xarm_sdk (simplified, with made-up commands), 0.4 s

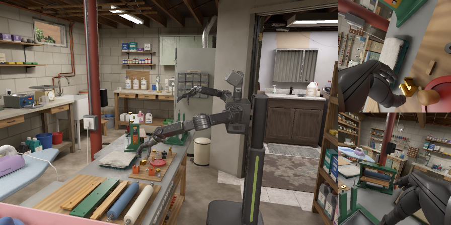R 502 -273 325, 13 52 -84, 95 18 26, 81, tips 13 -10 103, 18 89 104, 3 90 105, -11 90 102, -24 88 86. L 642 414 60, 10 41 -91, -97 23 0, 37, tips 13 -14 105, 17 -64 105, 3 -65 105, -11 -65 102, -23 -66 92. Base. Camera 158 1805 667, 22 -95 -20, -97 -23 2
right.set_servo_cartesian([501.8, -273.4, 324.9, 162.8, -28.0, 109.1])
right.set_gripper_position(850)
right.move_thumb(12.5, -10.4, 103.3)
right.move_index(17.7, 89.0, 104.3)
right.move_middle(3.3, 89.6, 105.3)
right.move_ring(-10.5, 89.9, 102.2)
right.move_little(-23.7, 87.9, 85.8)
left.set_servo_cartesian([642.4, 414.4, 60.1, 179.8, 24.9, -103.6])
left.set_gripper_position(395)
left.move_thumb(12.9, -14.5, 104.7)
left.move_index(17.5, -64.5, 105.3)
left.move_middle(3.2, -64.7, 105.1)
left.move_ring(-10.7, -64.6, 101.6)
left.move_little(-23.3, -66.5, 91.6)
base.move(0.0, 0.0, 0.0)

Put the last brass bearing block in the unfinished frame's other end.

right.set_servo_cartesian([502.1, -273.2, 324.8, 162.8, -28.0, 109.1])
left.set_servo_cartesian([643.4, 413.8, 24.9, 179.8, 24.9, -103.9])
left.move_thumb(12.8, -14.6, 104.7)
left.move_index(17.5, -64.9, 105.2)
left.move_little(-23.2, -66.7, 91.6)
base.move(0.0, -0.2, 0.0)
